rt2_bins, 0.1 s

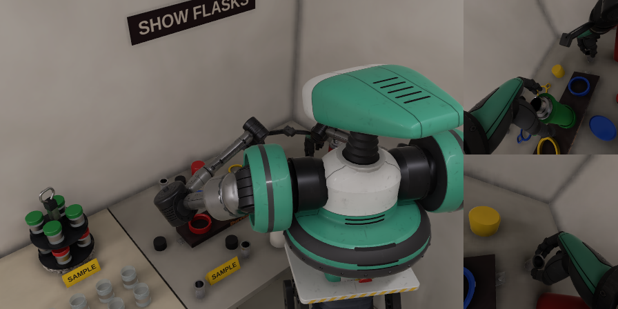R 633 -88 56, 0 1 -100, 99 -14 0, 29, tips 15 22 125, 24 66 126, 6 66 126, -10 40 66, -21 39 60. L 482 145 183, 2 -1 -100, -100 5 -2, 86, tips 15 4 124, 24 -97 125, 6 -97 125, -10 -41 65, -22 -40 58. Base. Camera -726 345 1116, 80 -7 -60, -12 -99 -3

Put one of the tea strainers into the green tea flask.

0 128 128 128 128 128 128 221 129 132 127 127 127 128 128 127 128 128 128 126 129 128 126 128 128 129 128 128 128 26 128 128 128 128 128 128 128 128 128 128 128 128 128 129 129 128 128 128
